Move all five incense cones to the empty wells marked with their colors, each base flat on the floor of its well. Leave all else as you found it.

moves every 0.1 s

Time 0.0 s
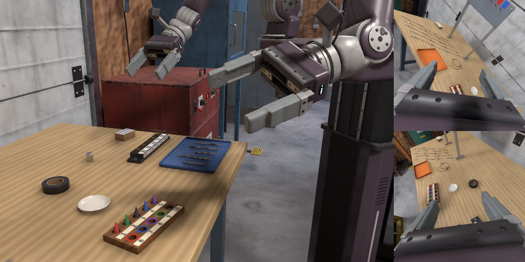C518 R466532467453557433418500558094e533444522 L510524362410530468458461582094e580448411

R501499501 L501499501
hold
L499500499503499500500
L496502497507497500500
L492505494511495500500
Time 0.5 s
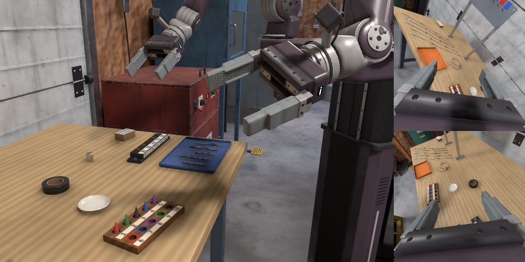C518 R466532467453557433418500558094e533444522 L509525361411532468456457579094e579448411

L489508491516492500500
L487511488520489501500
L484512487524487501500
L481514487527484501500
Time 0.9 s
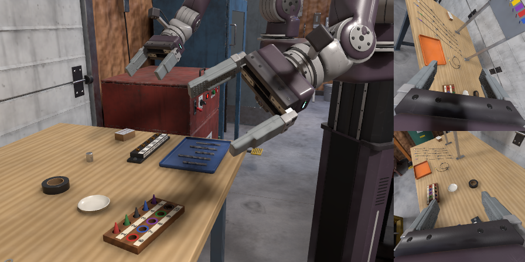C518 R466532467453557433418500558094e533444522 L503529356415540465447437557094e574449408

L477516487530480502500
L475518488533477502500e477508495
L474519490535473503500e475510496
L473520493535470504500e473512498
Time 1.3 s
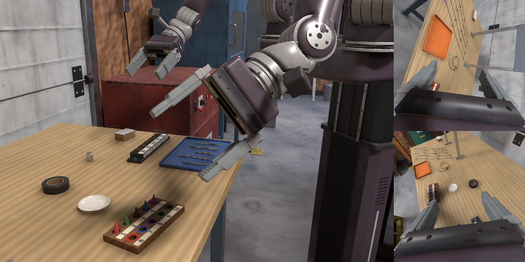C518 R466532467453557433418500558094e533444522 L494536350424553463440421512094e564452405

L471522497535467505500e471514500
L471523502535464505500e469516502
L471523507534462506500e469517504
L472523512532461506500e469519506
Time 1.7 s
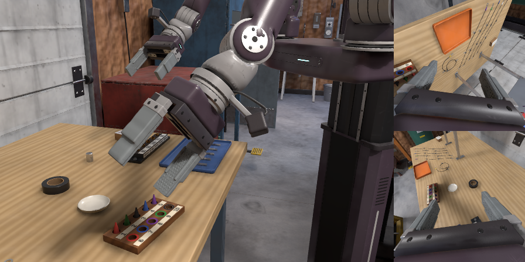C518 R466532467453557433419500558094e533444522 L480548350440570460462432438094e552459405

L474523517530460506500e470521508
L476522521528459506500e472522510
L478521525526460506500e474522512
L481520529523461505500e476521513
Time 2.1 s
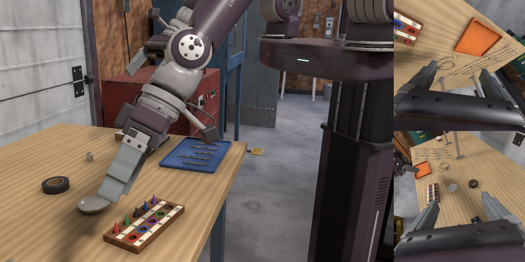C518 R466532467453557433419500558094e533444522 L469558358457582462515465407094e540467409

L485518530520463504500e477520514
L488517530517466503500e481519512
L491515530514469503500
L493513528512473502500
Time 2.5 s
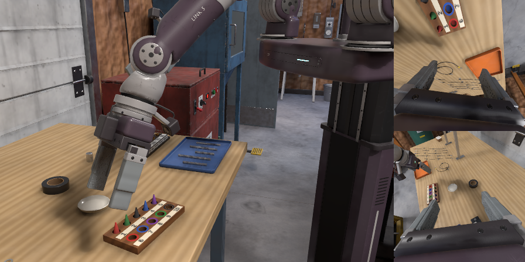C518 R466532467453557433419500558094e533444522 L463565368470589466556488418094e532475415

L495510525510477502500
L497508521507481501500
L498505515505486501500
L499503510503492500500
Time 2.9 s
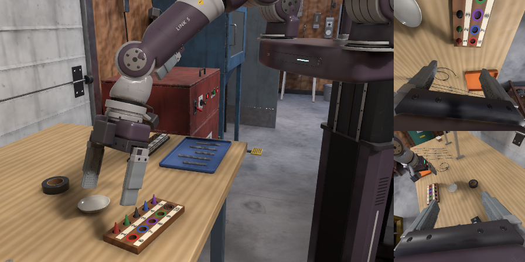C518 R466532467453557433418500558094e533444523 L461569378479593469580498440094e529481419

L501501505502496500500
hold
L501499501
hold
hold
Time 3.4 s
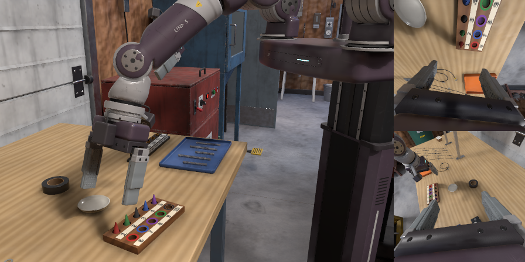C518 R466532467453557433418501558094e533444523 L461570380480593470583500445094e528481419

hold
hold
L502497501
hold
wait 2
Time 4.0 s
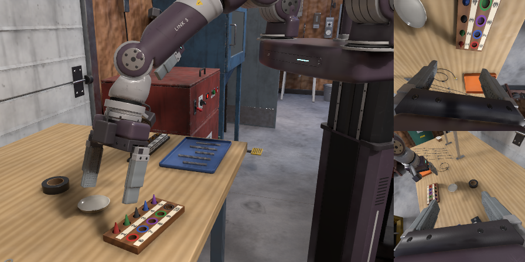C518 R466532467453557433418501558094e533444522 L461570380480593470583500444094e528481419

hold
L502499502500500500462
L502500503500500500460
L502503504500500500460
L502508504500500500460
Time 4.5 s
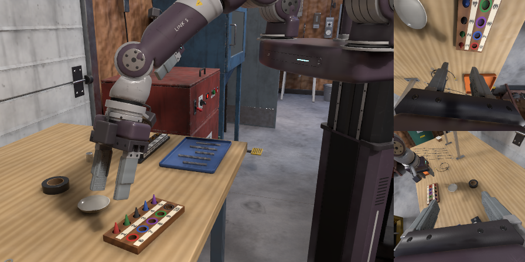C518 R466532467453557433418501558094e533444522 L461570381480593470583500444049e528481420

L501515503
L501519502
L501520501
L501518501
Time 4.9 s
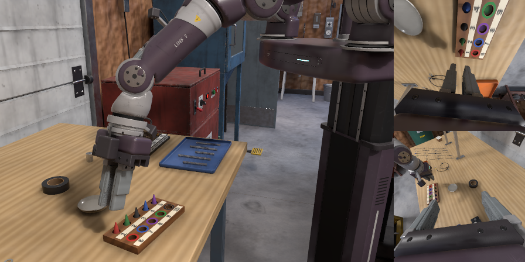C518 R466532467453557433418501558094e533444522 L461578382481594471583500445018e528487420

L502514501
L502510501
L501505500499500501500
L501503500
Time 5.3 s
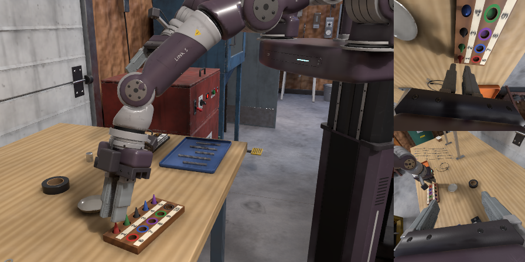C518 R466532467453557433418501558094e533444523 L461583382480593470583500445018e528492420

hold
L501499501
hold
hold
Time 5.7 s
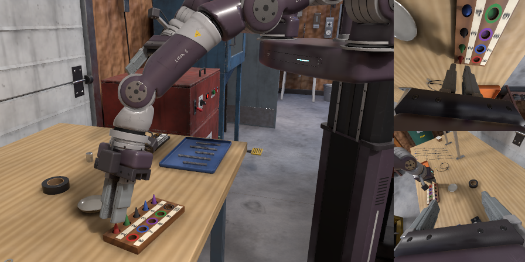C518 R466532467453557433418501558094e533444523 L461584382480593470583500445018e528492420

L501505501
L501510501
L501511501
L500508501
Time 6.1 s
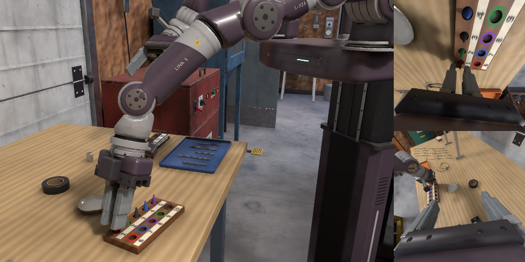C518 R466532467453557433418501558094e533444523 L461588382480593470583500445018e528496420

L501506501
L501503500
L501500500
hold
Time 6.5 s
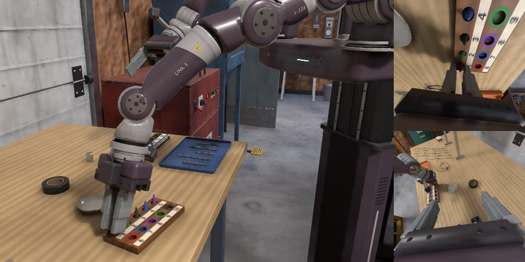C518 R466532467453557433418501558094e533444523 L461589382480593470583500445018e528499420

L502499501500500500497
L502499501500500500496
L501499500500500500497
hold
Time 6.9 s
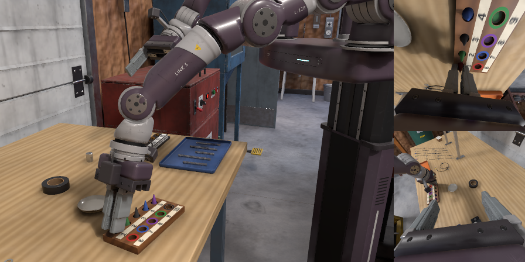C518 R466532467453557433418501558094e533444522 L461589382480593470583500445012e528499420

L501499501500500500497
hold
hold
L502499500500500501497
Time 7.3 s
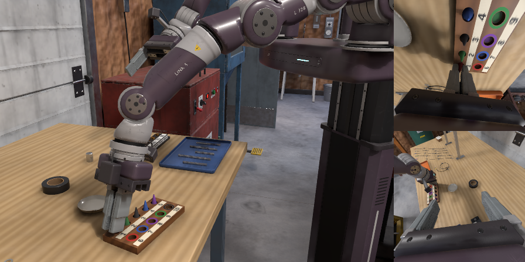C518 R466532467453557433418501558094e533444522 L461589382480593470583500445008e528499420

hold
L501498500500500500500
hold
L501499501
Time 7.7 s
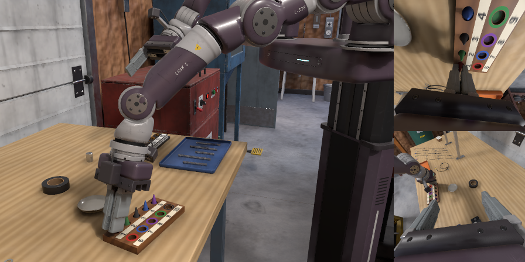C518 R466532467453557433418501558094e533444522 L461589382480593470583500445008e528498420

L501499501
L501496501
L501494501
L502490501
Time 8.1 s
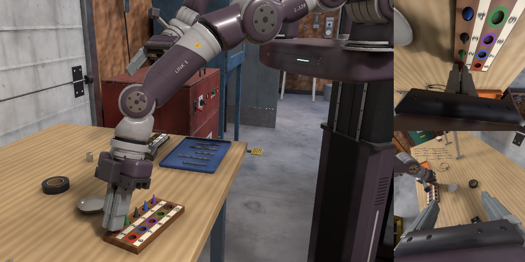C518 R466532467453557433418501558094e533444522 L461588382480593470583500445008e528497420

L503486500
L508483496
L514483493
L519491491
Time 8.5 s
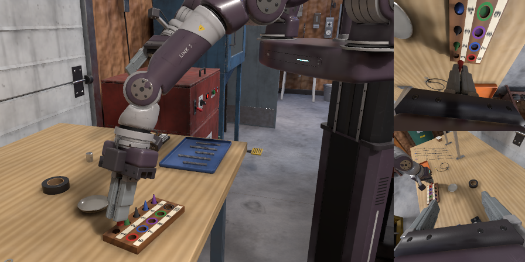C518 R466532467453557433418501558094e533444522 L465581380479593470583501444008e529489419

L520501490
L515508493
L507509497
L503507499
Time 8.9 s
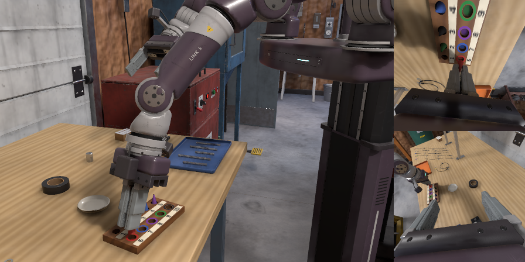C518 R466532467453557433418501558094e533444523 L469585377480593470583500444008e530487417

hold
L501500501
hold
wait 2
L501500501
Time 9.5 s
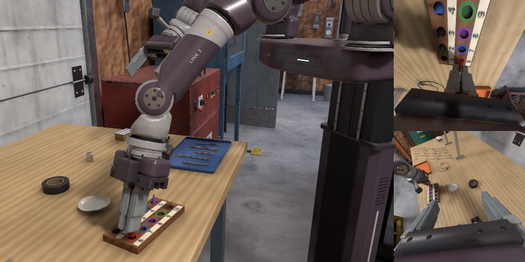C518 R466532467453557433418501558094e533444522 L469586377480593470583500445008e531488417

L501502501
L501503501
L501503501
L501503501
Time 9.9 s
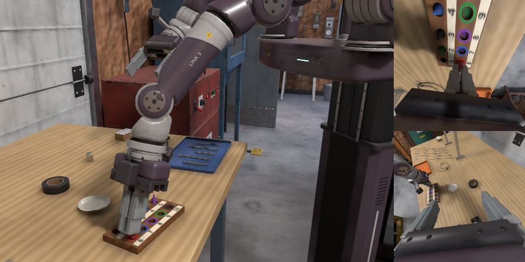C518 R466532467453557433418501558094e533444522 L469587378480593470583500445008e530489417

L501502500
L501503500
L500503500
L501503501
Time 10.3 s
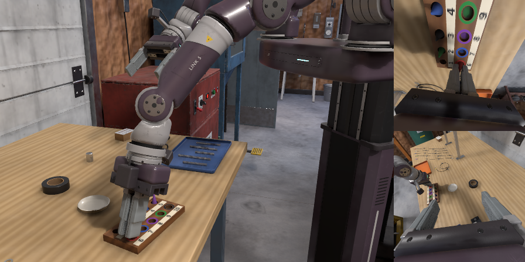C518 R466532467453557433418501558094e533444522 L469588377480593470583500445008e530491417

hold
hold
L501499501500500500509
hold
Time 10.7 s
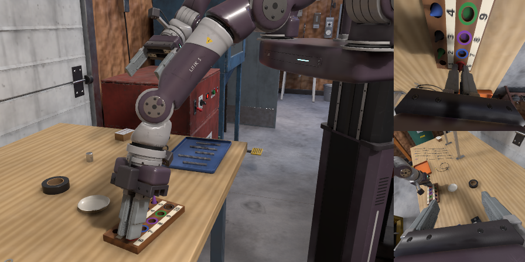C518 R466532467453557433418501558094e533444522 L469589377480593470583500445010e530492417

L501499500
hold
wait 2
L501497501
L501494501
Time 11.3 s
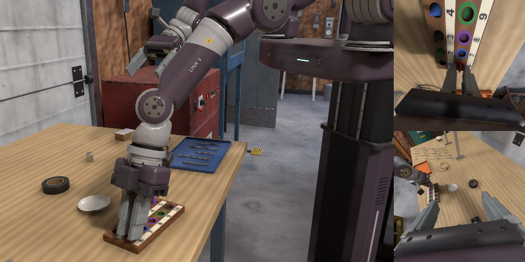C518 R466532467453557433418501558094e533444522 L469589377480593470583500445017e530491417

L501489501
L501486502
L497483508
L495484516
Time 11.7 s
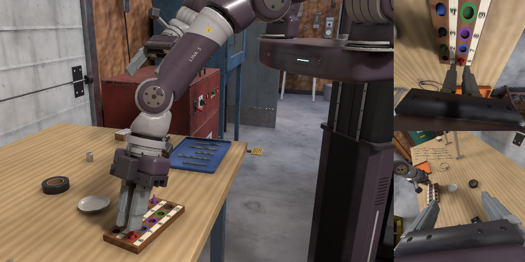C518 R466532467453557433418500558094e533444522 L469584379480593470583500444017e530486418

L492489522
L492496523
L494502519
L496504512
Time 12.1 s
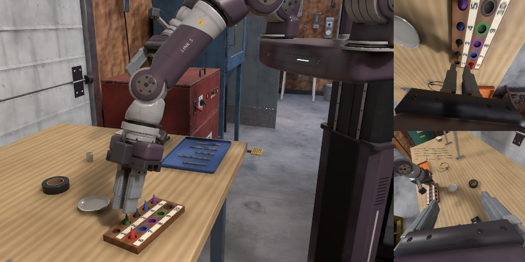C518 R466532467453557433418501558094e533444522 L466582387480593470583500445017e529485423

L498504506
L500503502
hold
hold
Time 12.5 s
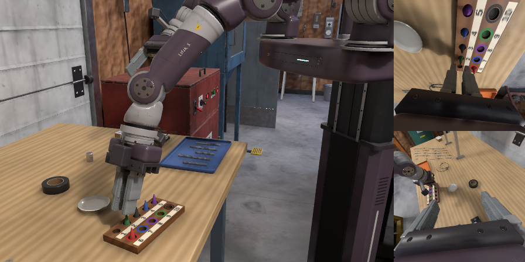C518 R466532467453557433418501558094e533444522 L465584389480593470583500445017e528487424

hold
L501505501
L501511501
L502512501
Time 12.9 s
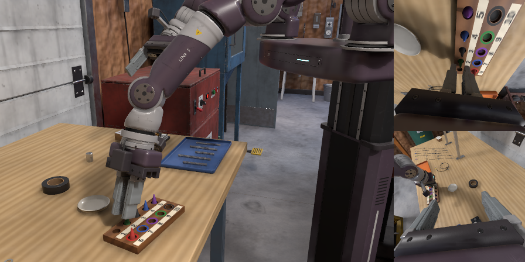C518 R466532467453557433418501558094e533444522 L465587389480593470583500445017e528489424

L501509500
L501505500
L501503500
hold
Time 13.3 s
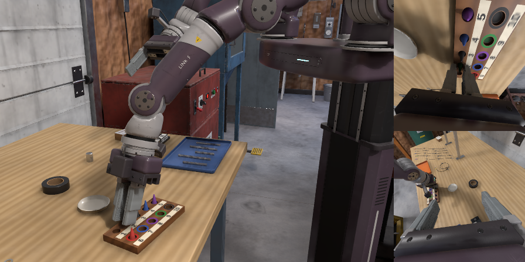C518 R466532467453557433418501558094e533444522 L465589389480593470583500445017e528492423

hold
L501498501500500500497
L501499501500500500496
L501499500500500500497
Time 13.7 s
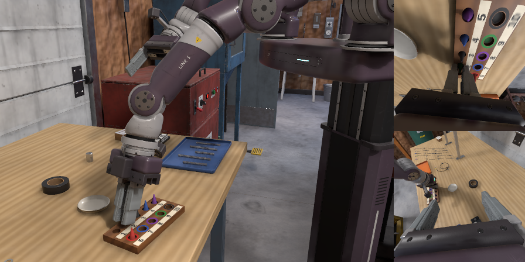C518 R466532467453557433418501558094e533444522 L465589389480593470583500445013e528492423

hold
L501499500500500500497
L501499501
hold
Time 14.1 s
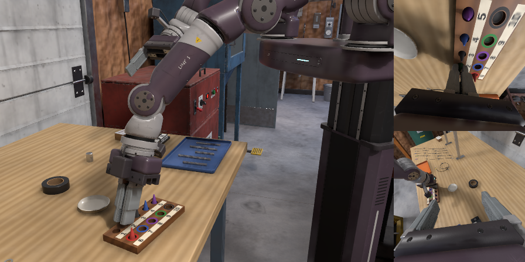C518 R466532467453557433418501558094e533444522 L465589389480593470583500445008e528492423

hold
hold
L502497500500500500496
L502494500500500500497
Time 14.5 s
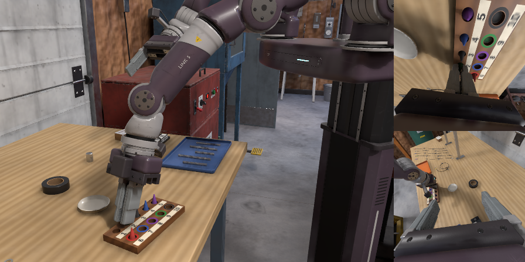C518 R466532467453557433418501558094e533444522 L465589389480593470583500445008e528492423

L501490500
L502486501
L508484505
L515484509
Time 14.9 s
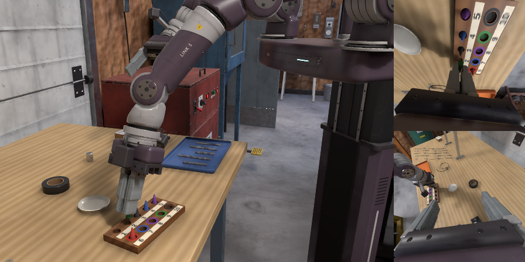C518 R465532467453557433418501558094e533444522 L466584389480593470583500445008e528486424

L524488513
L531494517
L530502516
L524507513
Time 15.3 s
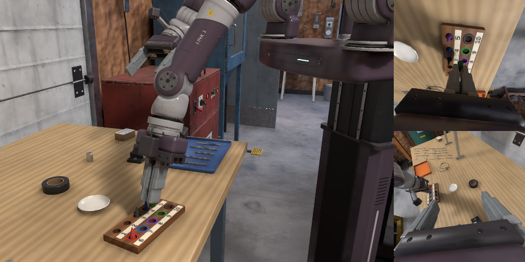C518 R466532467453557433418501558094e533444522 L478582396480593470583500444008e533476427

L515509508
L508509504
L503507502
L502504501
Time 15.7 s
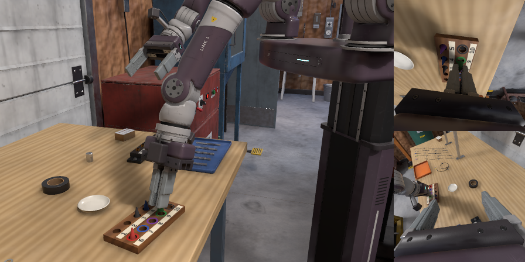C518 R465532467453557433418501558094e533444522 L480586397480593470583500445008e534478428

hold
hold
hold
hold
L501501501
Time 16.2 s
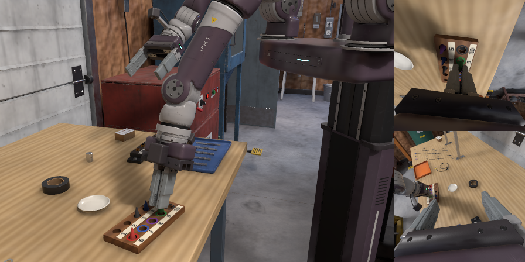C518 R466532467453557433418501558094e533444522 L480586397480593470583500445008e534478427

L502503501
L502503501
L501502500
L501502500
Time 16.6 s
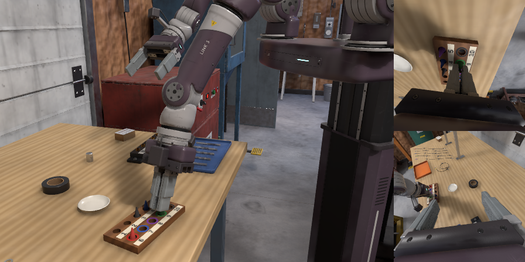C518 R466532467453557433418501558094e533444522 L481588398480593470583500445008e534480428

L501503500
L501503500
L501502501
L501501501
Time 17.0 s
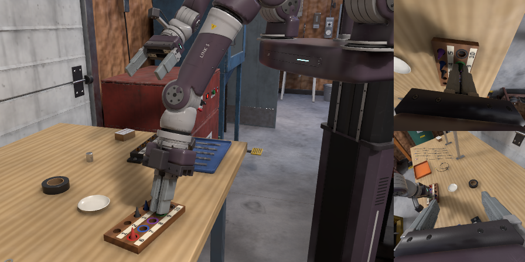C518 R466532467453557433418501558094e533444522 L481589397480593470583500445008e534481427

hold
hold
L501499500500500501509
hold
hold
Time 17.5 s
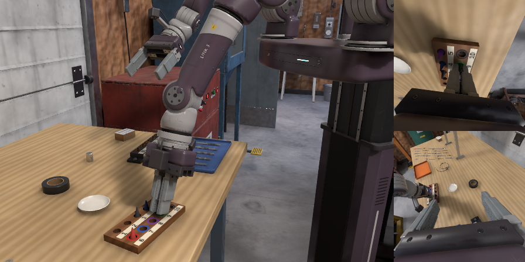C518 R466532467453557433418501558094e533444522 L481589397480593470583500445008e534481427

hold
hold
hold
hold
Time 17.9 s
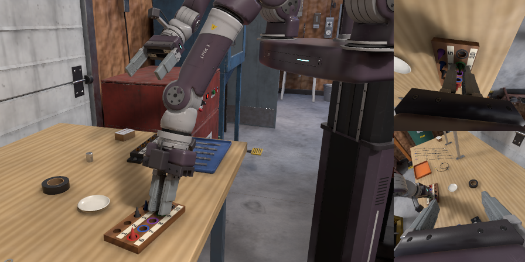C518 R466532467453557433418501558094e533444522 L481589397479593470583501445017e534481427

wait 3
L501497500
L501494500
Re500500500 L501490501e497489499
L500486501e497488499
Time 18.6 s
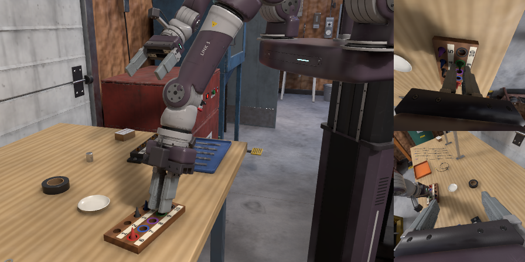C518 R465532467453557433418501558094e533444523 L481587397479593470583501445017e534479427

L492482499
L485483497
L479489496
L476497496
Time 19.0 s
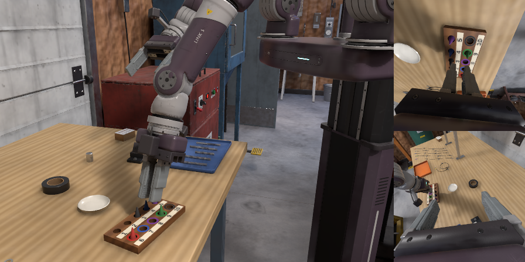C518 R466532467453557433418501558094e533444522 L475581396479593470583501444017e531476427

L481502497
L488504498
L495503499
L499502500
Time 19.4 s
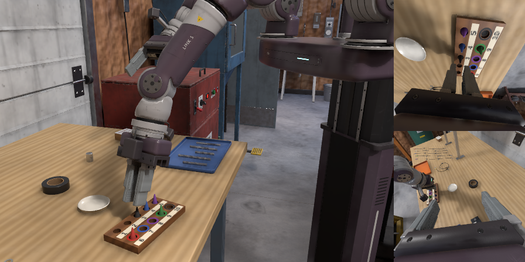C518 R465532467453557433418501558094e533444523 L469583395480593470583500445017e529481427

hold
hold
hold
L501506501
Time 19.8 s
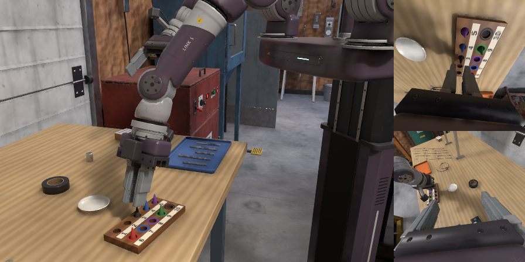C518 R466532467453557433418501558094e533444522 L469583395480593470583501445017e529482427

L501512501
L502513501
L501509500
L501506500
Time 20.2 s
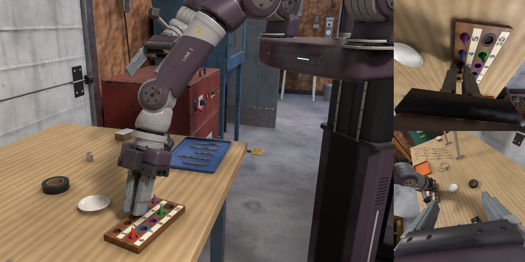C518 R465532467453557433418501558094e533444522 L469588395480593470583500445017e528486427

L501502500
hold
L501499501
hold
L501500501500500500497
L501499500500500500496
